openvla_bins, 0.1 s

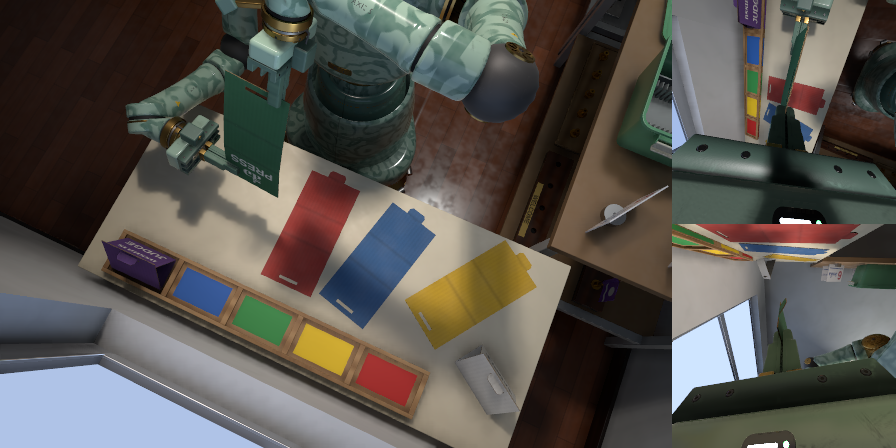R -200 -113 969, 87 48 -11, 47 -76 44, 1. L -93 -199 767, -20 57 80, 45 -67 59, 1. Base. Camera 1062, 0 -23 -97

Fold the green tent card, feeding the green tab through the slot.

128 128 127 154 142 125 1 123 136 125 128 128 128 0 128 128 128
